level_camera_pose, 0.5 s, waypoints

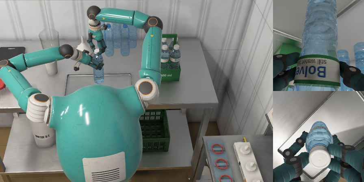R -184 1150 1441, 0 100 1, 79 1 -61, 22, tips 0 -20 145, 12 20 146, -12 19 146. L -184 1234 1440, 59 67 44, -61 2 79, 47, tips 0 32 145, 12 -32 146, -12 -32 146. Base. Camera 1384, 2 71 70, 100 -3 0
R454787610500600501579501439022t500500500i500500500m500500500 L454808610559567544439502579047t500500500i500500500m500500500 B500500500

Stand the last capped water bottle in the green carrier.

R454787611500600501505501400006t500536477i500468485m500470485 L454808610559567544439502579032t500459482i500534488m500533487
